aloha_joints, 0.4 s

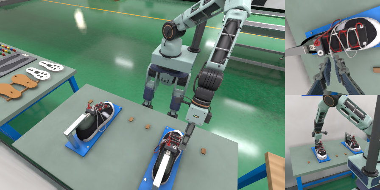R joints -66 47 -46 105 47 21 86, 572 250 149, 45 -1 -89, -89 1 -45, 12. Torso joints 433. Base. Camera 892 206 698, -64 -30 -71, -44 90 2
[-1.144, 0.824, -0.802, 1.829, 0.822, 0.373, 1.500, 0.09, 0.433, 0.000, 0.000, 0.000]

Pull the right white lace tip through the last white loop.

[-1.107, 0.855, -0.766, 1.806, 0.839, 0.352, 1.487, 0.09, 0.433, 0.000, 0.000, 0.000]
